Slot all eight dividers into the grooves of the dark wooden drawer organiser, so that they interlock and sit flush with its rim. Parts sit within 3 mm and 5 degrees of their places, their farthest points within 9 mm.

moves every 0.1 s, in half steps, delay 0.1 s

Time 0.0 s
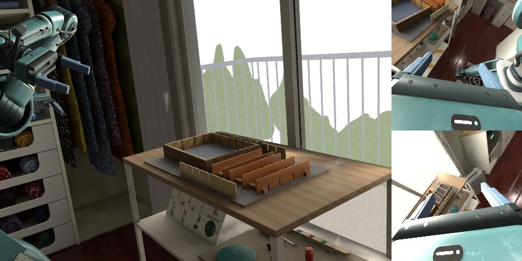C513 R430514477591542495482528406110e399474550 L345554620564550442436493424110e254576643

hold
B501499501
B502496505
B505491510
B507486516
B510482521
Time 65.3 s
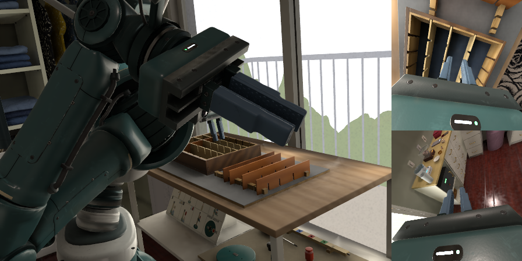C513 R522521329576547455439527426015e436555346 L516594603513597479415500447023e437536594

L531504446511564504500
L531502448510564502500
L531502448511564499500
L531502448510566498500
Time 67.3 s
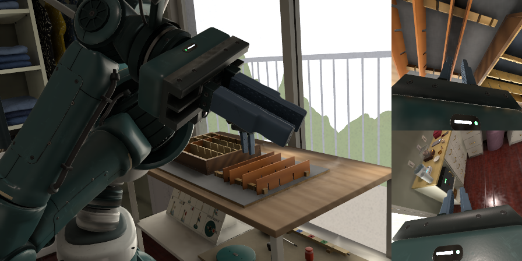C513 R523521329576547455439527426015e436555346 L538600567501600500443501582023e466547589

L499536498
L500530500
L500522500
L500512500
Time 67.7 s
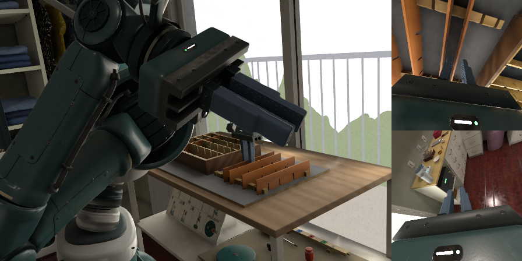C513 R522521329576547455439527426015e436555346 L537607567500600499443501582023e466549589

L500506500
hold
L500500500500500500478
hold
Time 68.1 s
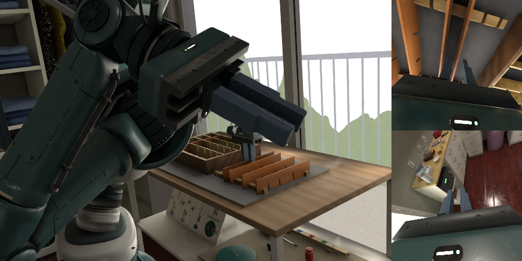C513 R522521329576547455439527426015e436555346 L537609567500600499443501582023e466550589

hold
hold
L500500500
hold
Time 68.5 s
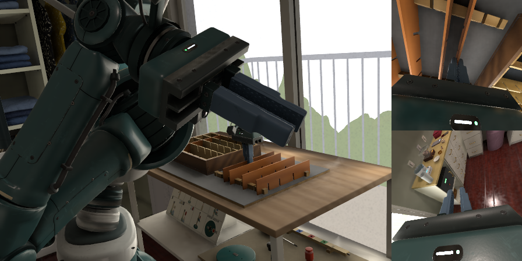C513 R522521329576547455439527426015e436555346 L537609567500600499443501582003e466550589

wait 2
L500484500
L500464500
L501442502
L501428502500498500500e501470506
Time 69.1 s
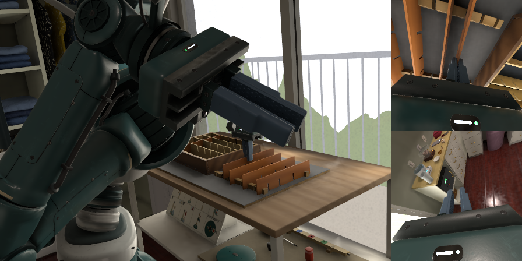C513 R523521329576547455439527426015e436555346 L537604567500600499443501582003e466549589

L497420508500484500500
L492422517500468500500
L488444523500452500500
L486468528500442500500
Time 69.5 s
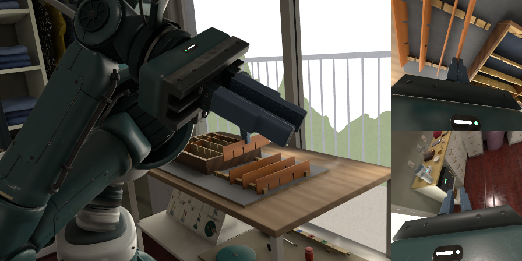C513 R523521329576547455439527426015e436555346 L536588569501600499431501573003e465543590

L484484532500436500500
L484492532502436499500
L484496532502436499500
L484498532502436499500
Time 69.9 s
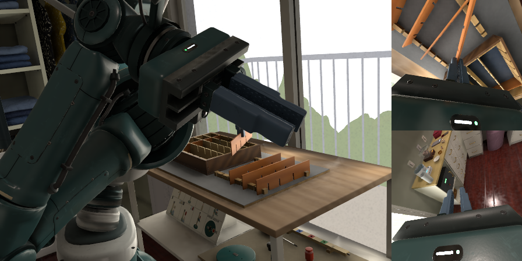C513 R522521329576547455439527426015e436555346 L533585575501600500406501535003e461541592

L484500532500434500500
L484502532500436500500
L484502532501436502500
L482502532503436501500
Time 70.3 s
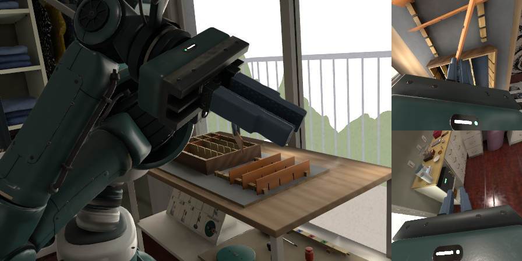C513 R523521329576547455439527426015e436555346 L530585582500600500401501489003e456540593

L483500530502436499500
L483500530502436499500
L483502530500436500500
L484502532501436502500
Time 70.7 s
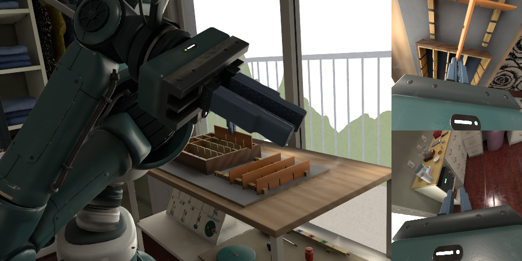C513 R522521329576547455439527426015e436555346 L526585588500600501416500446003e453540593

L484502532500434500500
L483502530502436499500
L483502530500436500500
L484502532501436502500
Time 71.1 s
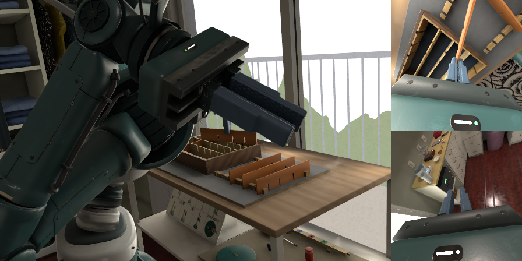C513 R522521329576547455439527426015e436555346 L522586595499600501449500414003e449539594

L484502532501436502500
L483504530500436500500
L483504530500436500500e481488502
L483506530500436500500
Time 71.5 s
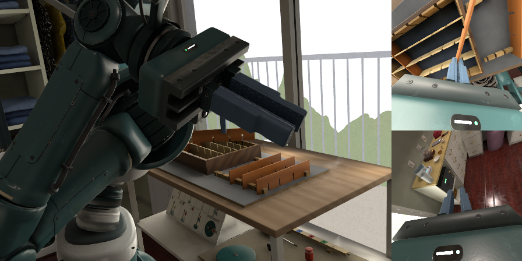C513 R523521329576547455439527426015e436555346 L519587601498600499494499400003e446539594

L485506529502438499500
L484510527500442500500
L487510524500450500500
L489514520500460500500
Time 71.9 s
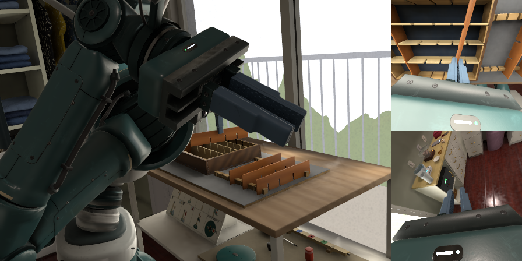C513 R522521329576547455439527426015e436555345 L516588607498600498536499407003e444537594

L493516514500472500500
L494518507500484500500
L499512503
L500504500500498500500
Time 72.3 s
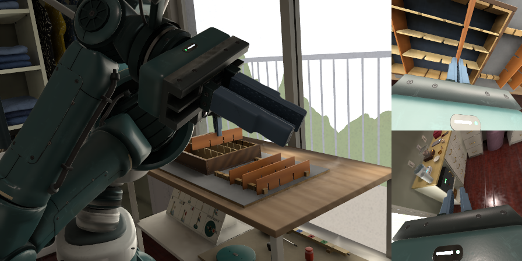C513 R523521329576547455439527426015e436555346 L514592609498600497553498415003e442538594

L500500500
hold
hold
L500504500
L499508498
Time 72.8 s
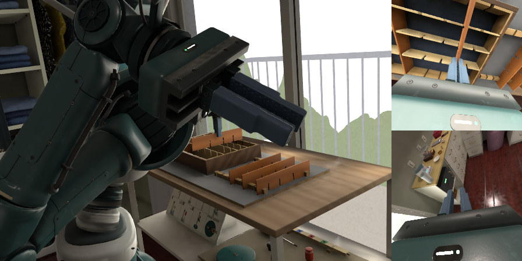C513 R522521329576547455439527426015e436555346 L514592610499600497553498415003e442538594

L499510498
L500510500
L500510500
L500510500
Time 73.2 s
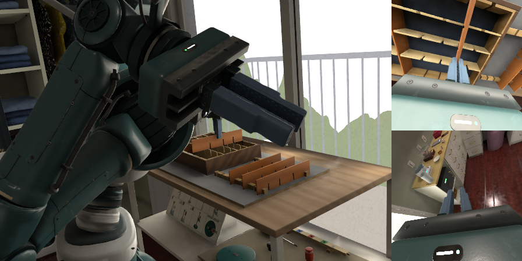C513 R522521329576547455439527426015e436555346 L514594609498600497553498415003e442538594

L503506501
L503506503
L503506503
L500508500
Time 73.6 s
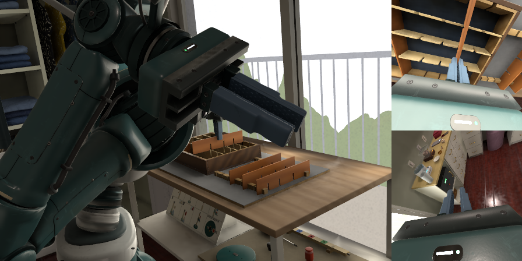C513 R522521329576547455439527426015e436555346 L515595610499600497553498415003e443538594

L497510499502500499500
L495512498
L495510498
hold
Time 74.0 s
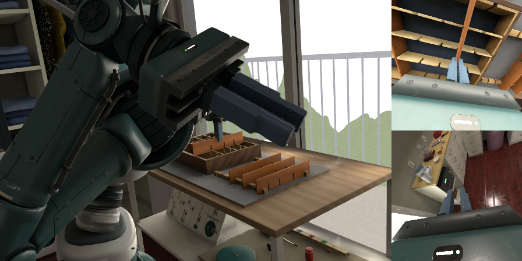C513 R523521329576547455439527426015e436555346 L515597610500600498553499415003e442538594

hold
hold
L497508499
L497514499500500500500
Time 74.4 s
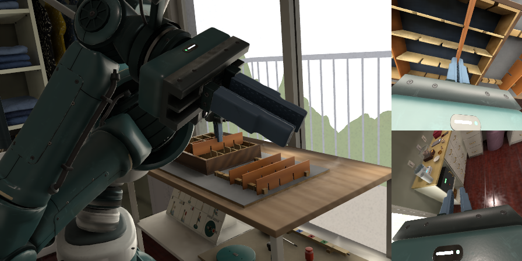C513 R523521329576548455439527426015e436555346 L515597609499600498553499415003e442539594

L497522499
L497526499
L497532499
L497536499
